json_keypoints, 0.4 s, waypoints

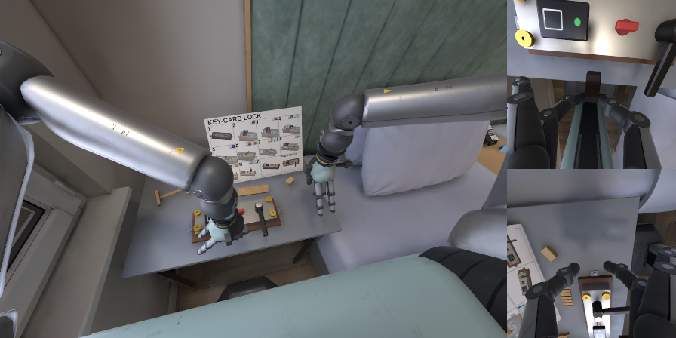R 419 -296 140, 0 -1 -100, -100 0 0, 36, tips 0 -27 145, 23 99 132, 0 26 146, -23 103 129. L 310 18 115, 0 0 -100, 1 -100 0, 14, tips 0 17 144, 23 -92 138, 0 -15 146, -23 -94 136. Base. Camera 125 -17 655, 63 -13 -77, -20 -98 0
{"right": {"points": [419.0, -294.5, 260.0, 446.8, -295.5, 140.1, 391.2, -295.7, 140.0], "thumb": [0.0, -27.3, 144.7], "index": [23.0, 99.0, 132.3], "middle": [0.0, 25.9, 146.4], "ring": [-23.0, 102.5, 129.0]}, "left": {"points": [310.1, 17.6, 234.9, 310.2, 0.8, 114.9, 309.8, 35.1, 115.0], "thumb": [0.0, 17.1, 144.1], "index": [23.0, -92.4, 137.7], "middle": [0.0, -14.9, 145.6], "ring": [-23.0, -94.1, 136.4]}, "base": [0.0, 0.0, 0.000]}

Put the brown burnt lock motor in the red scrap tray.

{"right": {"points": [423.4, -294.4, 258.1, 451.2, -295.5, 138.0, 394.9, -295.6, 138.2], "thumb": [0.0, -27.8, 144.2], "index": [23.0, 102.7, 128.7], "middle": [0.0, 26.2, 146.3], "ring": [-23.0, 103.1, 129.5]}, "left": {"points": [314.3, 17.2, 233.4, 314.0, 7.6, 113.4, 313.8, 27.6, 113.5], "thumb": [0.0, 4.2, 138.9], "index": [23.0, -92.3, 137.8], "middle": [0.0, 5.3, 136.3], "ring": [-23.0, -94.9, 136.0]}, "base": [65.9, -1.8, 0.002]}
